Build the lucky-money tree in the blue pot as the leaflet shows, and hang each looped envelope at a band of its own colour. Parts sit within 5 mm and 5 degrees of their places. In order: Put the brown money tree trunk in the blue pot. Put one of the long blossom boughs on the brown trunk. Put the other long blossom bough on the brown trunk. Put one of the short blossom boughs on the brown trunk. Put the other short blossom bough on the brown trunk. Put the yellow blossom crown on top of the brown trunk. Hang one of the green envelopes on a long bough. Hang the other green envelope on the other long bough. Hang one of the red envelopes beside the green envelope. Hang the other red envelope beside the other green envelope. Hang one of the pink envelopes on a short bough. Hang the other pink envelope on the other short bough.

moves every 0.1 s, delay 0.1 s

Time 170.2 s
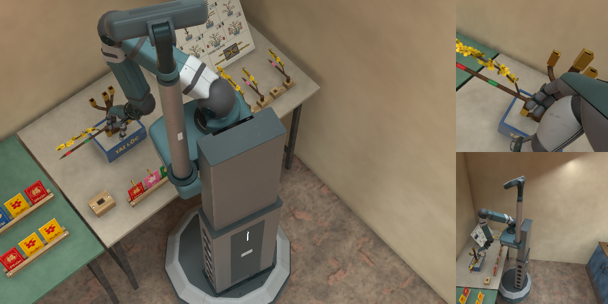C561 R396985543481592465446520582048t515515624i521578625m504578626e414845544

R532513505485524490500
R533512510487524490500
R534509515488524490500
R534507519489525490500
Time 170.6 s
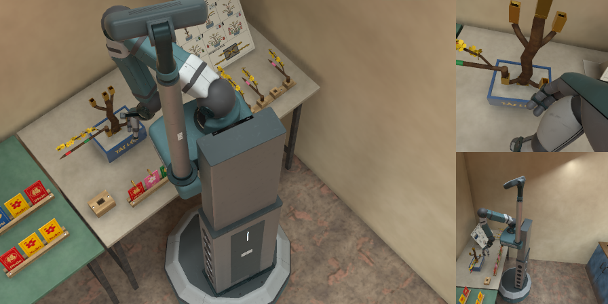C561 R410990545478586454482543589048t515515624i521578625m504578626e417847552

R535505523490525490500
R536503525490525489500
R536500528490525490500
R536499530490525490500
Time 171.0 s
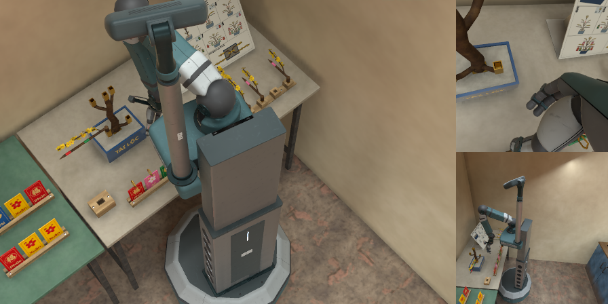C561 R426991556471582450527557578048t515515624i521578625m504578626e427845564

R538498531490525491500
R538496531489525491500
R538495532489525492500
R539495531488525492500
